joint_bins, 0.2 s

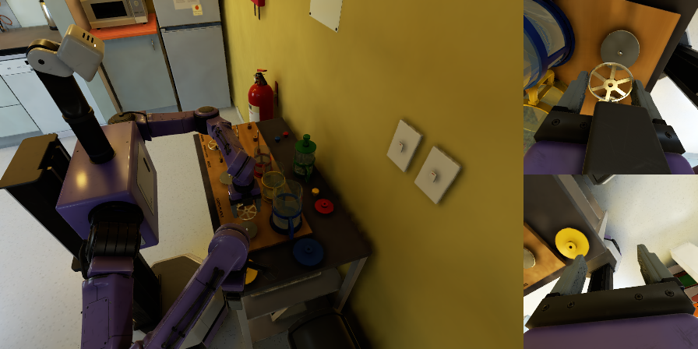R joints 150 106 47 136 35 143 0, 329 -371 117, 0 0 -100, -35 -94 0, 81. L joints 86 2 97 88 -53 -120 37, 416 -100 80, 0 1 -100, -100 -1 0, 71. Torso joints 667. Base. Camera 322 -675 818, 18 69 -70, 96 -29 -3

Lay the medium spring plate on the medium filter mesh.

128 128 128 128 128 128 128 219 122 119 125 120 118 133 126 186 128 128 128 128
